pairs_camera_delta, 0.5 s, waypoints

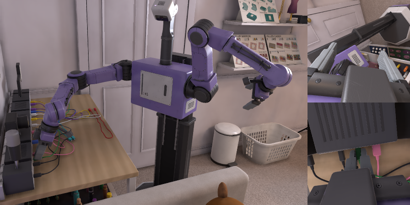R -484 222 1095, -40 90 17, -42 -35 84, 12. L 421 -24 1162, -22 36 91, -25 88 -41, 94. Base. Camera 675, 5 -93 -36

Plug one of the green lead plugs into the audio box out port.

R: position x=-3 y=+0 z=+0 rotation rx=-0.4 ry=-0.2 rz=+0.7 grip=-12 | L: position x=-2 y=+0 z=-1 rotation rx=+0.1 ry=+0.0 rz=-0.1 | base forward=+0 left=+0 turn_left=+0.0
